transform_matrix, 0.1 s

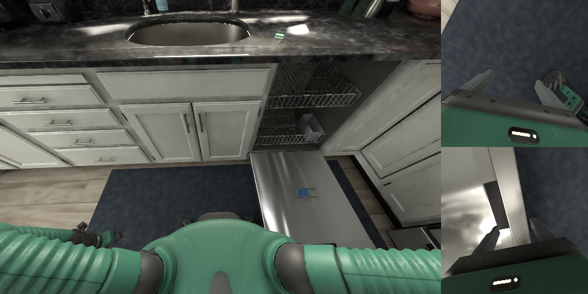R 38 -519 277, 0 0 -100, -100 0 0, 80. L 148 475 344, 0 -1 -100, 48 -88 0, 110. Base. Camera 102 -4 1157, 58 -3 -81, -5 -100 0
right matrix: 0.005 -1.000 0.002 0.038 -1.000 -0.005 -0.002 -0.519 0.002 -0.002 -1.000 0.277; gripper: 0.080
left matrix: 0.878 0.478 -0.001 0.148 0.478 -0.878 -0.005 0.475 -0.003 0.004 -1.000 0.344; gripper: 0.110
base: 0.000 0.000 0.000

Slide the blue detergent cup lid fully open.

left matrix: 0.878 0.478 -0.002 0.148 0.478 -0.878 -0.006 0.475 -0.004 0.005 -1.000 0.344
base: 0.064 0.001 -0.002
